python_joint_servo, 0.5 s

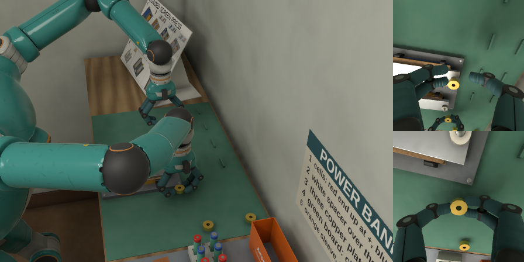R joints 117 61 -94 101 -82 73 -132, 515 -147 842, 0 1 -100, 96 28 1, 19, tips 0 -20 129, 12 18 130, -12 16 130. L joints 136 55 -108 98 -66 70 69, 514 107 907, 0 -1 -100, 99 12 0, 33, tips 0 26 130, 12 -24 130, -12 -24 131. Torso joints 396. Base. Camera 331 -1036 1690, 20 79 -58, 97 -24 1
right.servo_j([2.042, 1.059, -1.641, 1.768, -1.423, 1.276, -2.309])
right.gripper.move(0.019)
right.move_thumb(0.000, -0.020, 0.129)
right.move_index(0.012, 0.018, 0.130)
right.move_middle(-0.012, 0.016, 0.130)
left.servo_j([2.365, 0.966, -1.882, 1.713, -1.156, 1.213, 1.199])
left.gripper.move(0.033)
left.move_thumb(0.000, 0.026, 0.130)
left.move_index(0.012, -0.024, 0.130)
left.move_middle(-0.012, -0.024, 0.131)
torso.move(0.396)
base.move(0.000, 0.000, 0.000)

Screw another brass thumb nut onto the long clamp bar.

right.servo_j([2.154, 0.979, -1.578, 1.926, -1.367, 1.345, -2.480])
right.gripper.move(0.004)
right.move_thumb(0.000, -0.015, 0.127)
right.move_index(0.012, 0.013, 0.128)
right.move_middle(-0.012, 0.013, 0.129)
left.servo_j([2.470, 0.961, -2.038, 1.720, -1.068, 1.133, 2.151])
torso.move(0.394)
